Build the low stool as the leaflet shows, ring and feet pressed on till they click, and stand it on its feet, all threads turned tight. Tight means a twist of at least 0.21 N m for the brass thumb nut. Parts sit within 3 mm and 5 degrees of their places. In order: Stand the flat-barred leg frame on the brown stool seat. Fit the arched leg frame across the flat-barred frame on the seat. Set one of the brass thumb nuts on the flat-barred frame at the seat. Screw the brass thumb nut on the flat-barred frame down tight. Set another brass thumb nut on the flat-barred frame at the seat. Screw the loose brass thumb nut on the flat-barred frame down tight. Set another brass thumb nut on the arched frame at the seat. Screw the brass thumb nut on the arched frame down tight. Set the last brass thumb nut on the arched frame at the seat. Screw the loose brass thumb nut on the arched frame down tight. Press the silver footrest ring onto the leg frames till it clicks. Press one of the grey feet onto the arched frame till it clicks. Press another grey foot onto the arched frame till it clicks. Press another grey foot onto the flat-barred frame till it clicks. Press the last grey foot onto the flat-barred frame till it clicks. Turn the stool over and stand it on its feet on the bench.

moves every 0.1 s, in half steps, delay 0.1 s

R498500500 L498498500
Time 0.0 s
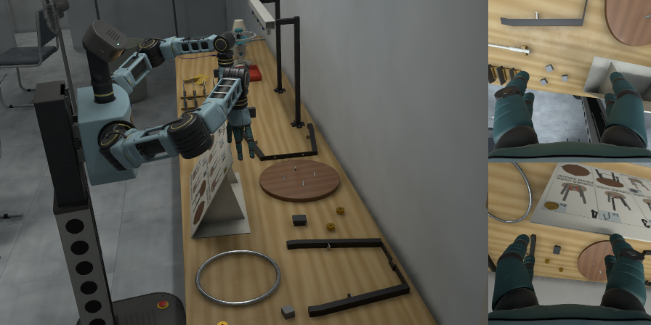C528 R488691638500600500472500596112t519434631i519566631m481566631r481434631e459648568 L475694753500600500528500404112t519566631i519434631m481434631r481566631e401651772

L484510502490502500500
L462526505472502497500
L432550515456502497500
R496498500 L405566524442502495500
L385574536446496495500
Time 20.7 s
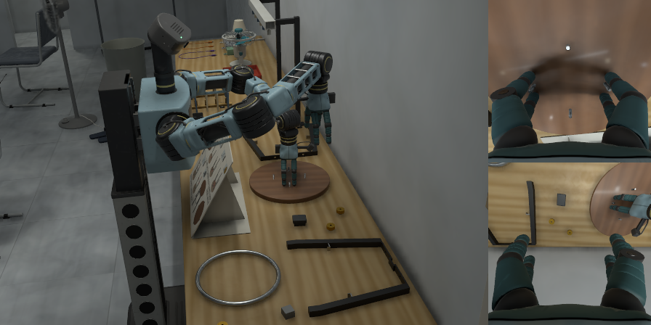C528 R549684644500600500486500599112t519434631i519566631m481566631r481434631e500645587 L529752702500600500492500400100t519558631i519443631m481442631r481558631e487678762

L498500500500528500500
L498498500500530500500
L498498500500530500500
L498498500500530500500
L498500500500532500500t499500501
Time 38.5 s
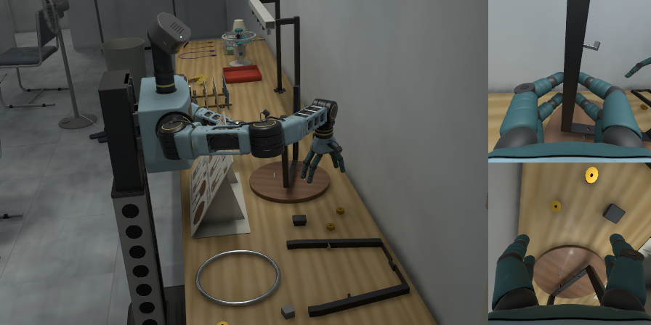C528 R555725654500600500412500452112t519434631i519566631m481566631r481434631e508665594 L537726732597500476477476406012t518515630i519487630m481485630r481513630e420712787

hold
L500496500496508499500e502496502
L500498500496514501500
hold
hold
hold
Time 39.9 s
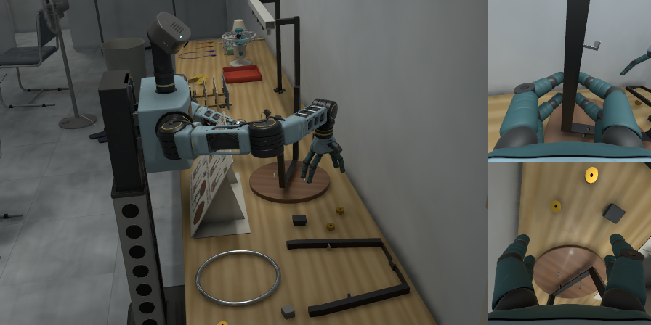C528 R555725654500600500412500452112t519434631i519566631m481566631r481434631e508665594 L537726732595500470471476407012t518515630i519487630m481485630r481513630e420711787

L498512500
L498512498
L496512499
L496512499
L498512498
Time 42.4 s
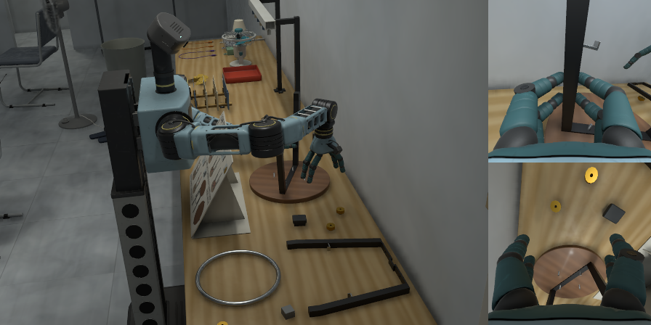C528 R555725654500600500412500452112t519434631i519566631m481566631r481434631e508665594 L537732732595500470470477407012t518516630i519487630m481485630r481513630e418715784

Lt500505500i500494500m500495500r500506500
Lt500511500i500487500m500489500r500513500
Lt500511500m500489500r500512500
Lt500506501i500492501m500493501
Lr500503500
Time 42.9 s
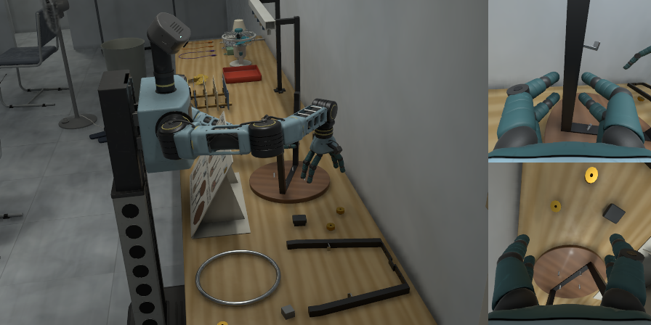C528 R555725654500600500412500452112t519434631i519566631m481566631r481434631e508665594 L537732732595500470470477407035t518527630i519475630m481474631r481525631e418715784

Lr500501500
L492500501t500502500i500497500m500498500r500502500
L471500510502500500500i500498500
L446500517i500498500
L428498521
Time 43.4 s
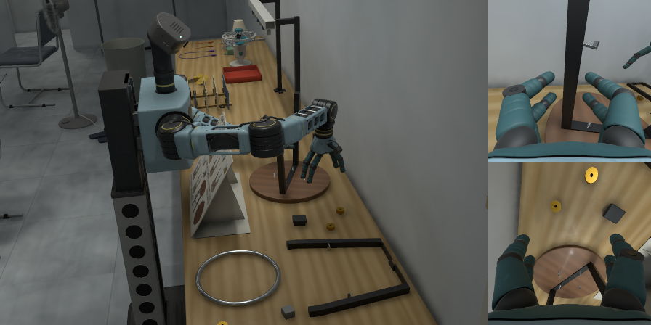C528 R555725654500600500412500452112t519434631i519566631m481566631r481434631e508665594 L535732733595500470471477407043t518530631i519471631m481470631r481529631e417714784

L424498520
L445498513
hold
hold
hold
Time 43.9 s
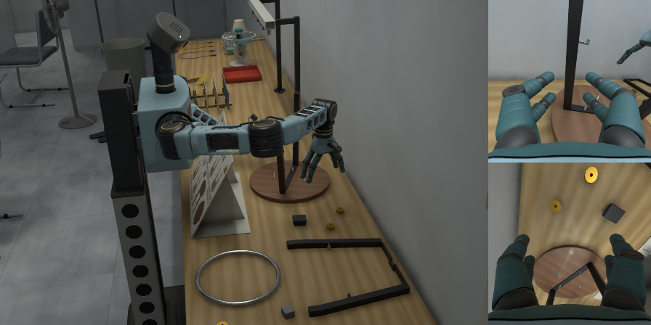C528 R555725654500600500412500452112t519434631i519566631m481566631r481434631e508665594 L524732736595500470470477407044t518530631i519470631m481470631r481530631e411703791

hold
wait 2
R480498468500516500500t500507500i500493500m500493500r500507500 L511464505504504499500t500507500i500492500m500493500r500508500
R462500438500534500500t500512500i500488500m500488500r500512500 L522434513506506501500t500513500i500487500m500487500r500513500
R453500419500542500500t500512500 L521420525506506503500
R452500422500542500500t500511499i500489499m500489499r500511499 L512426533503504506500i500492500r500508500e529396539
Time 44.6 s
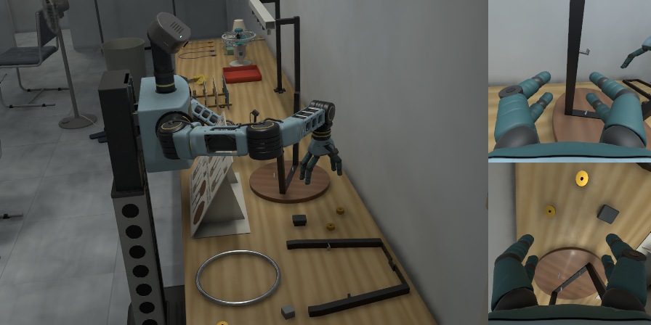C528 R553725651500600500409500458104t519440632i519560632m481560632r481440632e506664589 L525728737595501468469478407055t518536631i519465631m481465631r481535631e412699792

R456500427500538500500t500511500i500489500m500489500r500511500 L505434536499504508500e510408527
R457500433500538502500t500511500i500489500m500489500r500511500 L501438536495504511500e472460504
R454500425500540502500t500512500i500488500m500488500r500512500 L490462546495502507500e430526477
R446500412500546502500t500512500i500489500m500489500r500511500 L476496564496496502500
R439500399498554500500t500512500i500489500m500489500r500511500 L463532575498492498500e437514478
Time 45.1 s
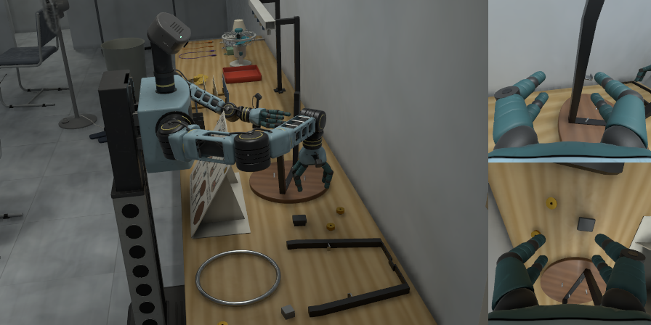C528 R543725634500600501401500488066t519460631i519542631m481542631r481458631e498664574 L527715745593506465467476409069t518543631i519457631m481457631r481543631e411687796

R431500384498562502500t500511500i500488500m500488500r500512500 L460566568499492494500e466498490
R423502373498570502500t500505500i500489500m500489500r500511500 L464584549500494488500e491508495
R418502363500576502500t500504500i500495500m500495500r500505500 L473570528500496488500e501518496
R415502360500578502500t500501500 L483542512e499516496
R418502367500572502500t500508499i500491498m500491498r500509498 Le498510496
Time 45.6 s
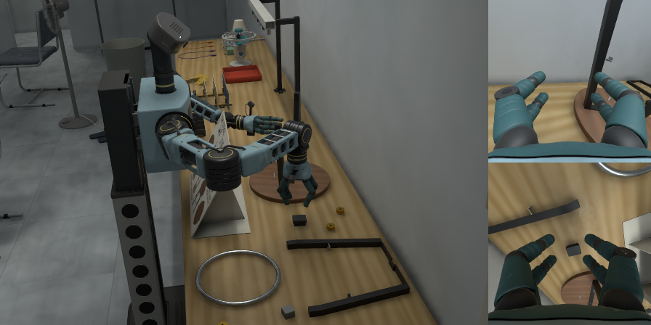C528 R529726610501600500405500533042t519472631i519529631m481529631r481471631e479667556 L520728756595501469470477407070t518543631i519457631m481457631r481543631e403690793

R429500384498564502500t500501500i500498500m500498500r500502500
R449502420498544502500
R472500455 L500500500
Ri500501500m500501500r500499500
hold
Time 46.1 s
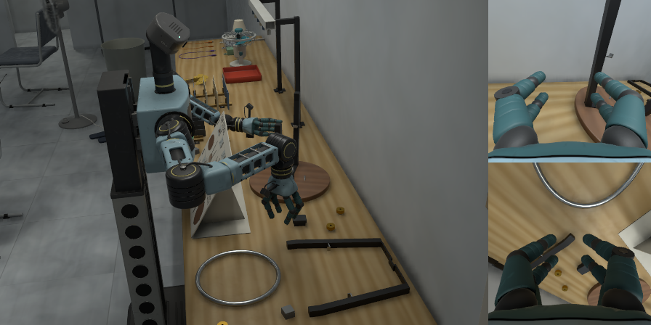C528 R518726592500600501422500563037t519473631i519527631m481527631r481473631e457672547 L520729757595500469470477407070t518543631i519457631m481457631r481543631e403692793

hold
hold
R498496500 L496496499
R498488500e500490500 L498488500e502488502
R498476500e500476500 L498476500e502474502
R498460500e500460500 L498460500e502458502
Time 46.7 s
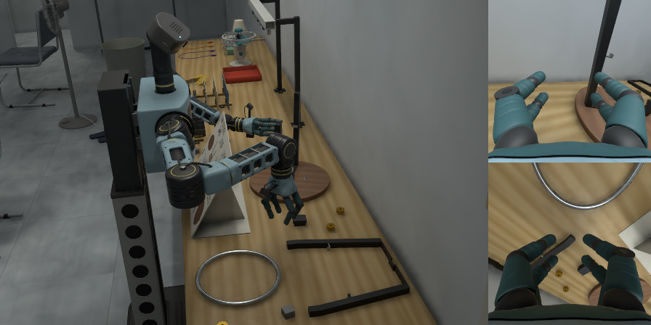C528 R518725592500600500422500563037t519473631i519527631m481527631r481473631e457672547 L520728757595500470470477407070t518543631i519457631m481457631r481543631e403691793

R498446500e500450500 L498446500e498448500
R498434500e500444500 L498434498e496444499
R498432500e500442500 L498432498e496442499
R498436500e500442500 L498436500e498442500
R498442500e500444500 L498442500e500442500
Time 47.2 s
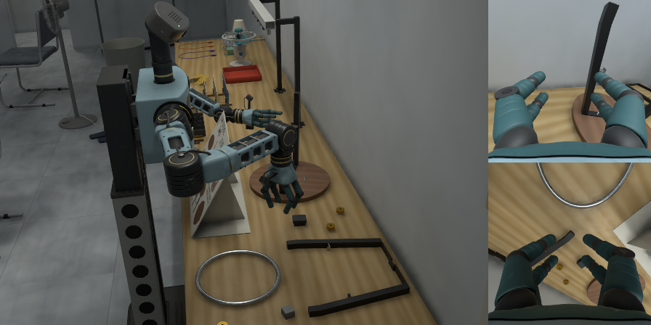C528 R518715592500600500422500563037t519473631i519527631m481527631r481473631e457663547 L520718756595500469470477407070t518543631i519457631m481457631r481543631e403682793

R498444500e500444500 L498442500e500444500
R498442500e500444500 L498442500e500444500
R498446500e500444500 L496444501e500444500
R498446498e500444500 L496446501e500444500
R498444498e500444500 L498444500e500444500
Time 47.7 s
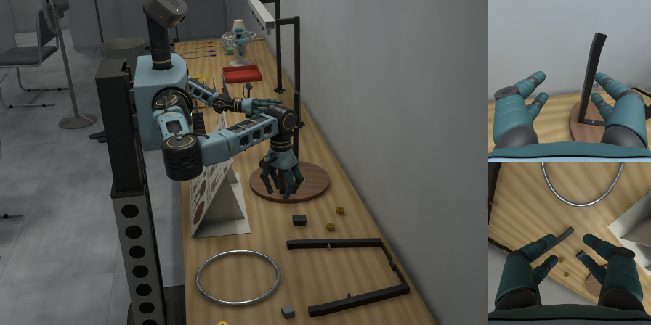C528 R518703592500600500422500563037t519473631i519527631m481527631r481473631e457652547 L520706756595500469470477407070t518543631i519457631m481457631r481543631e403670793

R498444500e500444500 L498444500e502444500
R498442500e500444500 L498442500e500444500
R498444500e500444500 L498444500e500444500
R498444500e500444500 L498444500e502444500
R498450500e500444500 L498450500e504446501
